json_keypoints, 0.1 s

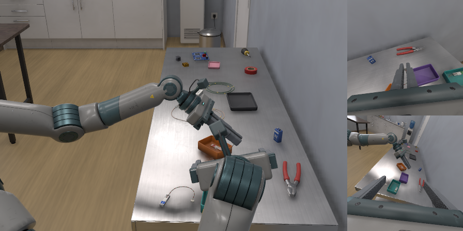R 563 -405 1090, 67 60 -43, 72 -66 21, 128. L 833 -209 948, 44 -67 -60, -84 -54 -1, 9. Camera -13 -864 1576, 59 66 -46, 74 -67 -1
{"right": {"points": [482.3, -476.8, 1142.1, 509.8, -356.2, 1074.5, 616.6, -453.9, 1105.6]}, "left": {"points": [780.8, -128.2, 1019.7, 821.3, -216.7, 948.0, 845.5, -201.2, 948.2]}}

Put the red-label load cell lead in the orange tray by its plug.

{"right": {"points": [481.9, -475.8, 1142.7, 509.5, -355.3, 1074.9, 616.2, -453.0, 1106.3]}, "left": {"points": [750.2, -73.0, 999.7, 793.6, -159.6, 928.2, 810.5, -148.9, 928.3]}}
